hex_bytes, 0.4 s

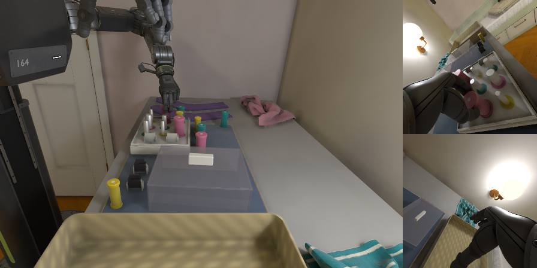R -91 9 286, 0 100 0, 99 0 -13, 81, tips 13 -10 103, 18 89 104, 3 90 105, -11 90 102, -24 88 86. L -114 271 761, 1 100 -4, -39 4 92, 25, tips 12 -20 104, 20 -57 105, 5 -57 105, -9 -36 47, -18 -35 43. Base. Camera 1143, 2 43 90, 100 -5 0

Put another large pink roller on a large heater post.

8008008008008008000008008008008008008008008008008008008008008008008007F7809800800800AE27F48CF83380E78E81880679A826800800800800800800800800800
